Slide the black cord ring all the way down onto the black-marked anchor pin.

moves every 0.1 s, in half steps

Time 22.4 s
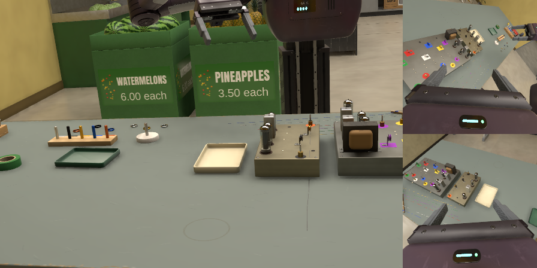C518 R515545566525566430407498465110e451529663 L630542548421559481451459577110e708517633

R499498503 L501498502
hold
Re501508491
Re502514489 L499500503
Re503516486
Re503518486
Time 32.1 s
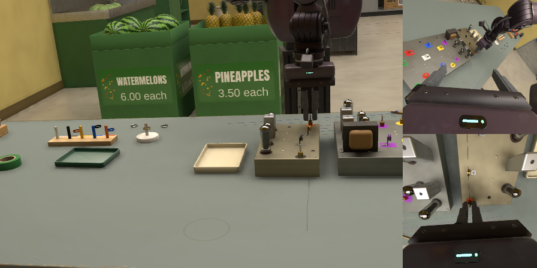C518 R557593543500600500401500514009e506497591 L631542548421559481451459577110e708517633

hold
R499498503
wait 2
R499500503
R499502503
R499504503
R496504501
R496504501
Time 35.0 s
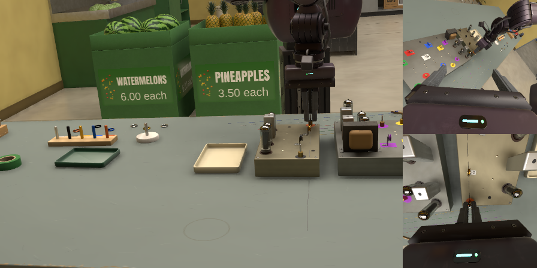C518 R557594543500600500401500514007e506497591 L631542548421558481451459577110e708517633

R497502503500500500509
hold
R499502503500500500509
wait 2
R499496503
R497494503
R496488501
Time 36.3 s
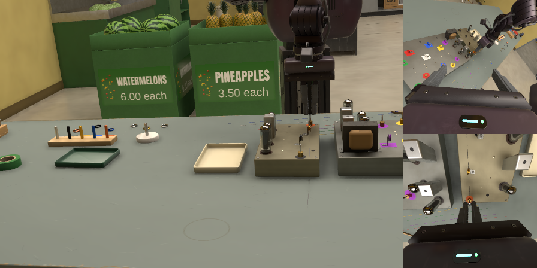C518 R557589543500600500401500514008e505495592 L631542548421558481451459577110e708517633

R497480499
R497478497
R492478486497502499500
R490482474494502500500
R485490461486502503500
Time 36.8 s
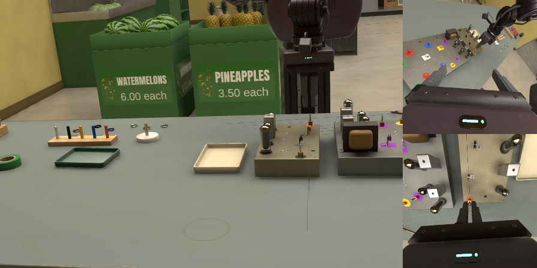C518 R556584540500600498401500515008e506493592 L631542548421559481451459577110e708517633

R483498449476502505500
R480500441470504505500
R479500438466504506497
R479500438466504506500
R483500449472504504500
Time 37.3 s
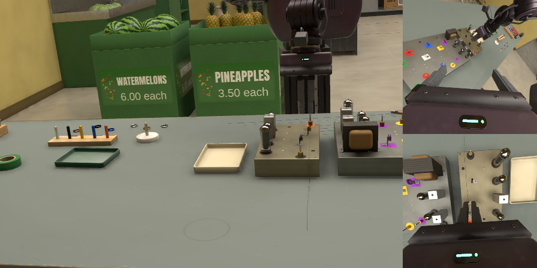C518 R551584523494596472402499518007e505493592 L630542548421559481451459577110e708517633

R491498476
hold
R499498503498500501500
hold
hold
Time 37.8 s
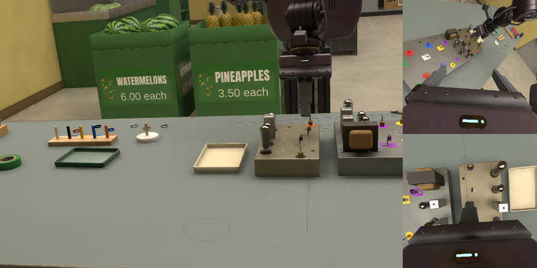C518 R551584520493594466402499519000e505494592 L631542548421558481451459577110e708517633

R502500516498500501540
R506502532496502500500
R508504544494504500500
R511506551494504500500
R511506551494502500500
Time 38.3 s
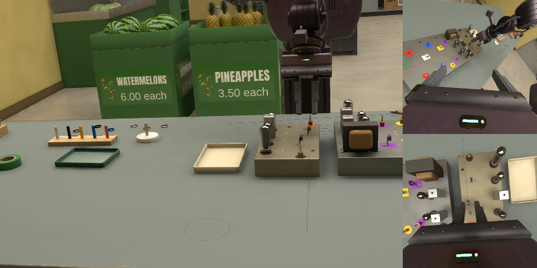C518 R553585528491592462402500521030e502493594 L631542548421558481451459577110e708517633

R509506548494502500500
R506504538
R504502526498502501500
R501502515
hold
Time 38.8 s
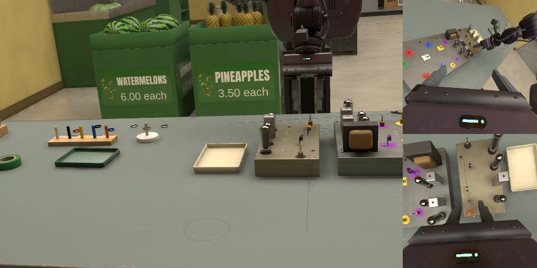C518 R555586537490591459403500523040e500493594 L631542548421558481451459577110e708517633

hold
hold
R497506493500500500460
R497514482
R497520480
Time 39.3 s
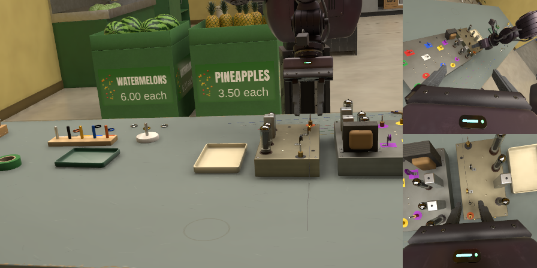C518 R555588534490591459403500523040e501494593 L631542548421559481451459577110e708517633

R496520484
R498518490
R499516496
R498514501
R499514503
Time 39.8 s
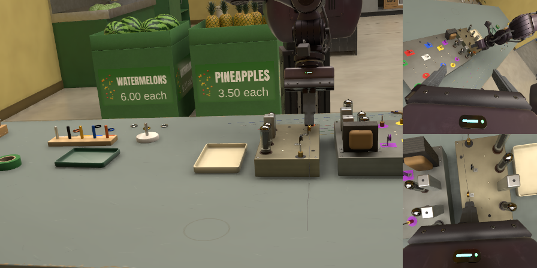C518 R555593532490591459403500523000e503497592 L631542548421559481451459577110e708517633

R499508503
hold
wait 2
R498500501
hold
R497502503
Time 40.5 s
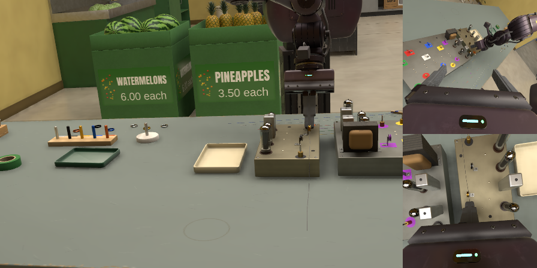C518 R555595532490591459403500523000e503498592 L631542548421559481451459577110e708517633

hold
R499500503
R499500503
R499502503
hold
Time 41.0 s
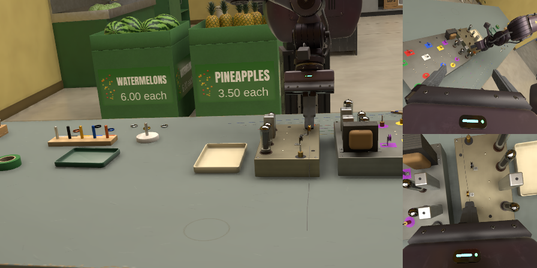C518 R555595532490591459403500523000e503498592 L631542548421558481451459577110e708517633

hold
R498502501
hold
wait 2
R501502502
R505502502
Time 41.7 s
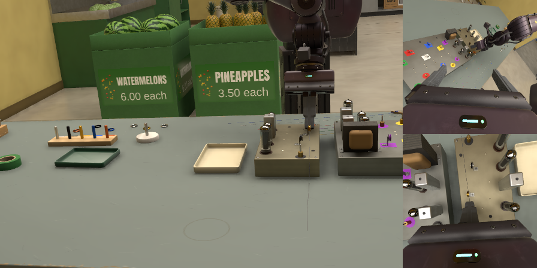C518 R555595532490591459403500523000e503498591 L631542548421559481451459577110e708517633

R508502503
R510502505
R509502507
R506502511
R502502512
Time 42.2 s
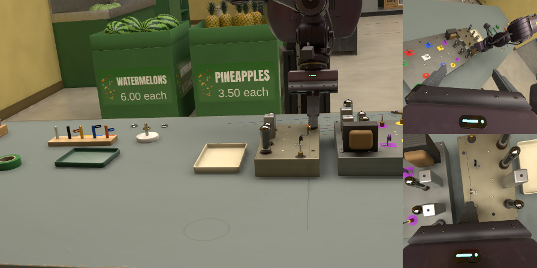C518 R557595533490591459403500523000e504498591 L631542548421558481451459577110e708517633

R501502515
R500502513
hold
hold
hold
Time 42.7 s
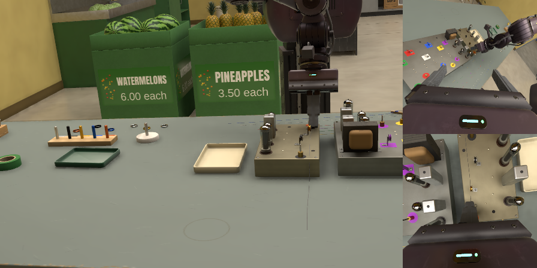C518 R557595534490591459403500523000e504498591 L631542548421559481451459577110e708517633

R499488503500500500511
R500480504
R500474504500502500500
R498476505500504500500
R498480507500506500500
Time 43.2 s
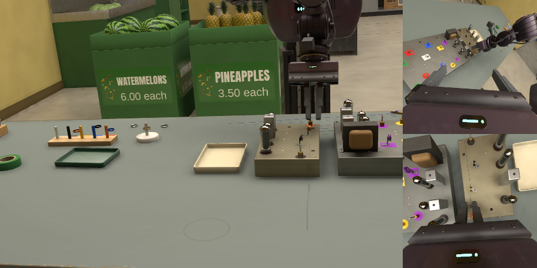C518 R557590535489591459403500525011e504496592 L631542548421558481451459577110e708517633

R502484510500512500500
R504488516500518500500
R503490520500520500500
R503494518500518500500
R500496513500514500500
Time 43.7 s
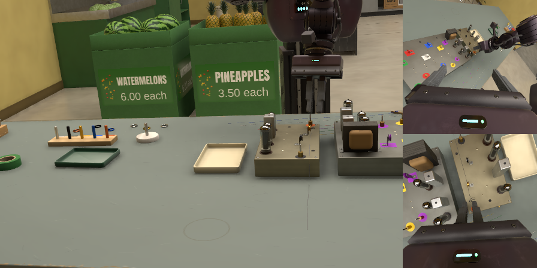C518 R559588539483591461408500540011e507495591 L631542548421558481451459577110e708517633

R498496507
hold
hold
hold
R495508493
R491516486
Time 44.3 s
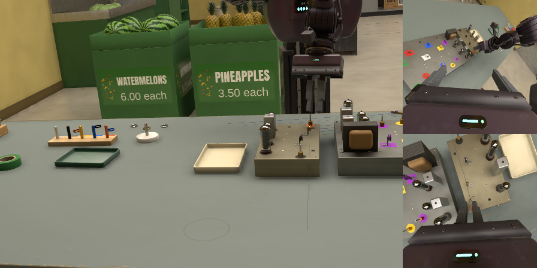C518 R558588538482591462409500541011e508496591 L631542548421558481451459577110e708517633

R490520485
R490520485
R492518490
R494514496
R496514501
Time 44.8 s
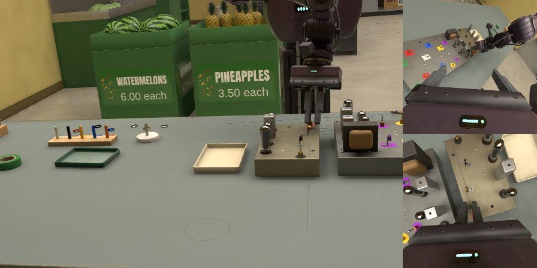C518 R557593534482591462409500541011e508499590 L631542548421559481451459577110e708517633

R499512503
R499506503
hold
hold
hold
R498500501
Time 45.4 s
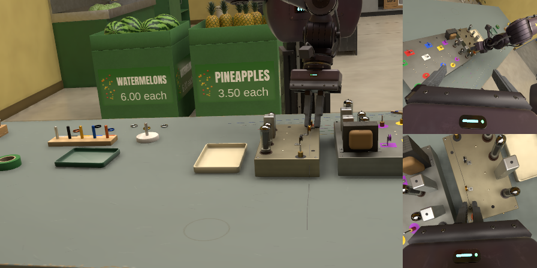C518 R557595535482591462409500541011e509500590 L631542548421559481451459577110e708517633

R498502501
hold
R499500503
hold
R499502503
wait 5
R499500503
hold
hold
R499500503499500498489
hold
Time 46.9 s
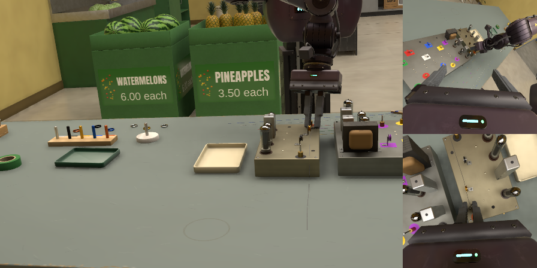C518 R557595534483591461409500541011e508500589 L631542548421558481451459577110e708517633

hold
hold
hold
hold
hold
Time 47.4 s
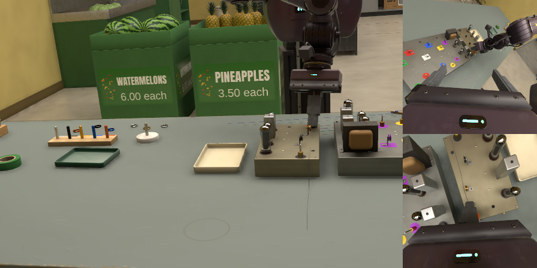C518 R557595535483591461409500541000e508500590 L631542548421558481451459577110e708517633

hold
hold
R498498501500500500511
R496496501
R496494501
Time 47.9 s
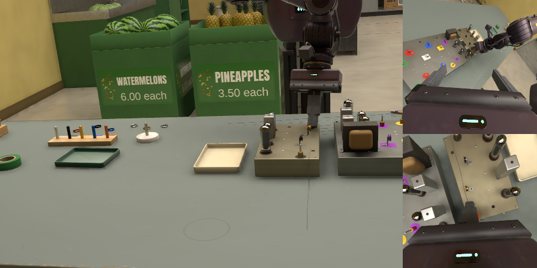C518 R557595535483591462409500541000e508500590 L631542548421559481451459577110e708517633

R499492503
R499494503
hold
hold
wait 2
R496500501502514499500
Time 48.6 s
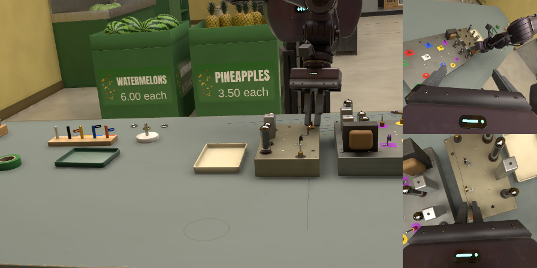C518 R557594534483591461409500541011e508500590 L631542548421559481451459577110e708517633

R494502500506528498500
R496504500505534496500
R496504501505536496500e534502494
R494502502505534496500e538496494
R494500500503530497500e535490497
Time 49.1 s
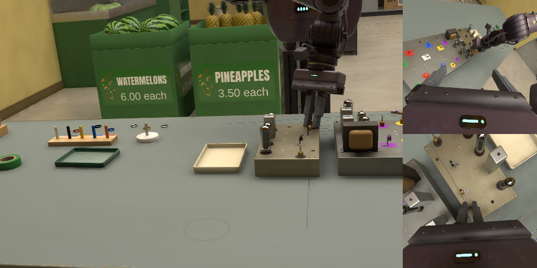C518 R556595534476593472425500567011e515500588 L631542548421559481451459577110e708517633

R494500502502518499500
hold
hold
R499500503
R499502503
R499504503
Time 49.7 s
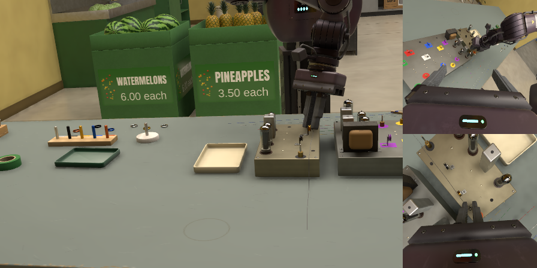C518 R555595534474593475431500572011e518500588 L630542548421559481451459577110e708517633

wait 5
R499502503
hold
hold
hold
R499502503501500497489
hold
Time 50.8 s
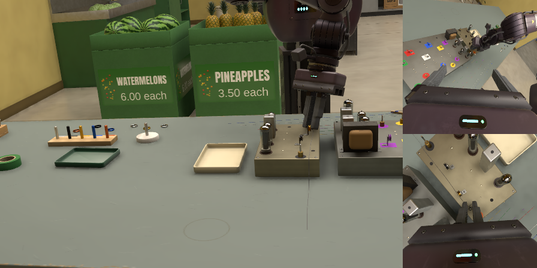C518 R555595534474593475431500573011e518500588 L631542548421558481451459577110e708517633

hold
hold
hold
hold
hold
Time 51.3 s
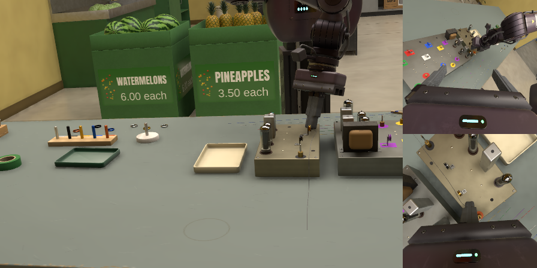C518 R556595534474593475431500572000e517500588 L631542548421558481451459577110e708517633

hold
R496498501
R494496500e507492502
R487496499e505486502
R480496499e501488502
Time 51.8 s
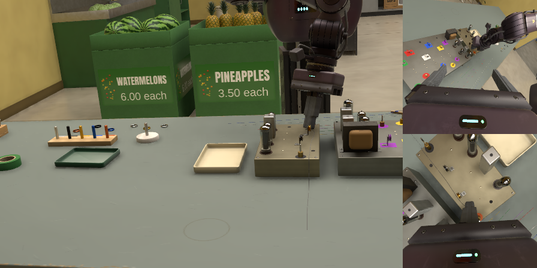C518 R554595534474594476431500572000e517498589 L631542548421558481451459577110e708517633

R478498498
R478498498
R478498498
R480498497
hold
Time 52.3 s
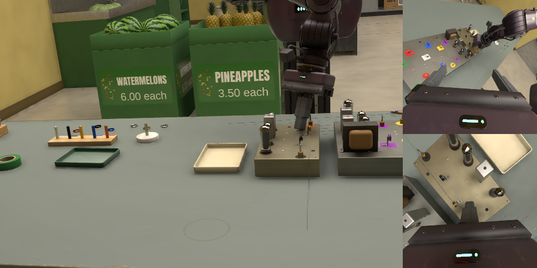C518 R549595532474594476431500572000e514496589 L630542548421559481451459577110e708517633

R494500502
hold
hold
R498498501
hold
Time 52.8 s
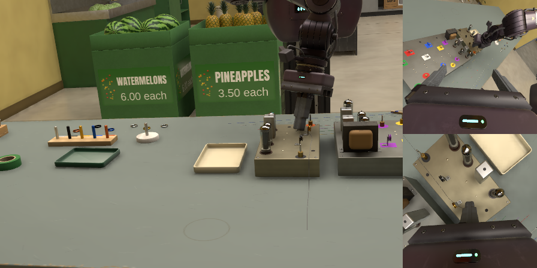C518 R548595532474594476431500572000e514496589 L631542548421559481451459577110e708517633

hold
hold
hold
hold
R499498503500500500520
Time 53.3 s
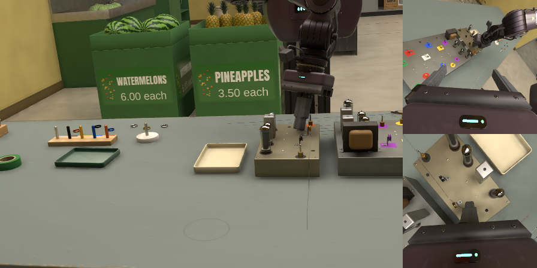C518 R548595532474594476431500572000e514496589 L631542548421559481451459577110e708517633

hold
hold
hold
hold
R497500503
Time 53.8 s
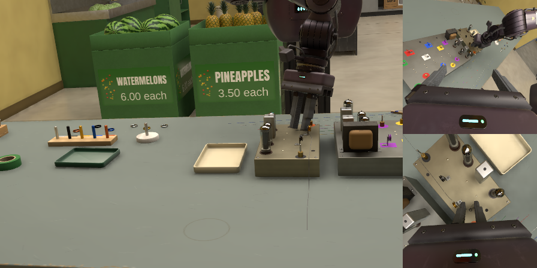C518 R549595532474594476431500572020e514496589 L631542548421559481451459577110e708517633

hold
hold
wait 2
R499496503500496500500
R499492503500492500500
R501494502502486499500
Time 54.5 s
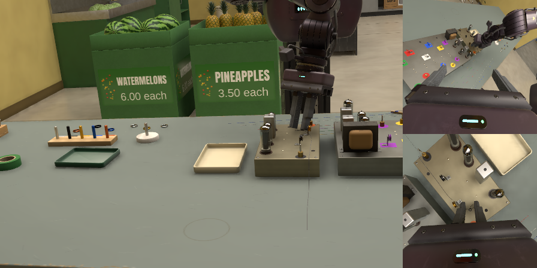C518 R548594532475594475429500570020e513496590 L631542548421558481451459577110e708517633

R503498503503480497500
R503498503505476496500
R501498504505478496500
R501498504503486497500
hold
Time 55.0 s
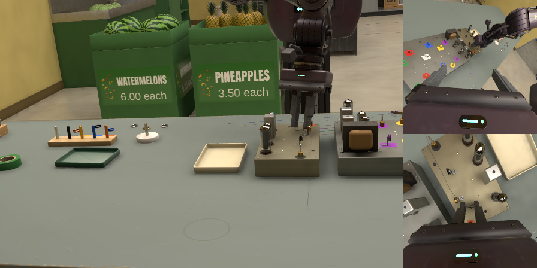C518 R550594533482595475417499556020e509495591 L630542548421559481451459577110e708517633

hold
hold
hold
hold
hold
